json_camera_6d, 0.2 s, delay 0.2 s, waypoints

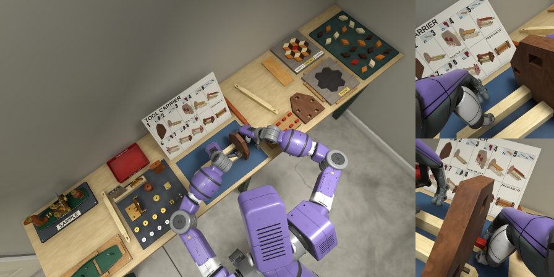R 170 12 1392, -23 50 83, -65 -72 25, 15, tips 15 26 124, 15 68 125, 7 44 70, -10 41 64. L 52 78 1330, 17 34 93, 51 78 -38, 30, tips 15 -24 124, 24 -69 125, 6 -70 125, -10 -40 67. Base. Camera 1349, -8 -36 -93
{"right": {"position": [0.170, 0.012, 1.392], "rotation": [-0.725, 0.484, -0.490, -0.650, -0.716, 0.255], "gripper": 0.015, "thumb": [0.015, 0.026, 0.124], "index": [0.015, 0.068, 0.125], "middle": [0.007, 0.044, 0.070], "ring": [-0.010, 0.041, 0.064]}, "left": {"position": [0.052, 0.078, 1.330], "rotation": [0.845, -0.534, 0.038, 0.507, 0.776, -0.375], "gripper": 0.030, "thumb": [0.015, -0.024, 0.124], "index": [0.024, -0.069, 0.125], "middle": [0.006, -0.070, 0.125], "ring": [-0.010, -0.040, 0.067]}, "base": [0.000, 0.000, 0.000]}

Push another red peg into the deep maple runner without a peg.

{"right": {"position": [0.218, -0.025, 1.361], "rotation": [-0.726, 0.483, -0.490, -0.649, -0.717, 0.254], "gripper": 0.016, "thumb": [0.015, 0.025, 0.124], "index": [0.014, 0.067, 0.125], "middle": [0.007, 0.044, 0.072], "ring": [-0.010, 0.041, 0.065]}, "left": {"position": [0.052, 0.078, 1.330], "rotation": [0.845, -0.534, 0.038, 0.507, 0.776, -0.375], "gripper": 0.031, "thumb": [0.015, -0.024, 0.124], "index": [0.024, -0.069, 0.125], "middle": [0.006, -0.070, 0.125], "ring": [-0.010, -0.040, 0.067]}, "base": [0.000, 0.000, 0.000]}
